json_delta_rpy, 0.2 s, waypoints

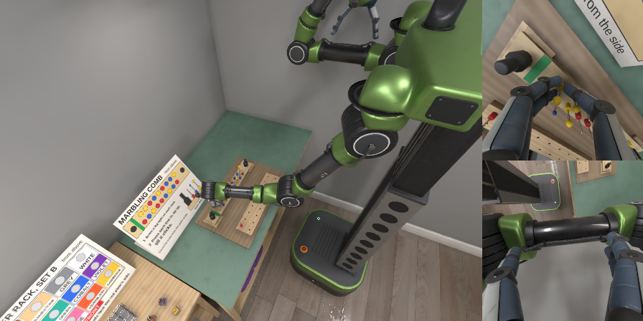R 260 -219 1526, 0 0 -100, 100 0 0, 126, tips 0 -75 146, 12 74 147, -12 74 147. L 607 376 859, 0 0 -100, 72 -69 0, 1, tips 0 9 145, 12 -9 146, -12 -10 146. Base. Camera 77 759 1898, 42 -50 -76, -83 -55 -9

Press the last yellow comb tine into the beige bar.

{"right": {"position": {"x": -0.1, "y": 0.0, "z": 0.0}, "rotation": {"roll": 0.1, "pitch": 0.0, "yaw": 0.0}}, "left": {"position": {"x": 0.1, "y": 0.0, "z": -5.0}, "grip": 0.00, "thumb": {"thumb_x": 0.0, "thumb_y": -4.5, "thumb_z": -1.8}, "index": {"index_x": 0.0, "index_y": 1.8, "index_z": -1.2}, "middle": {"middle_x": 0.0, "middle_y": 4.7, "middle_z": -1.8}}}
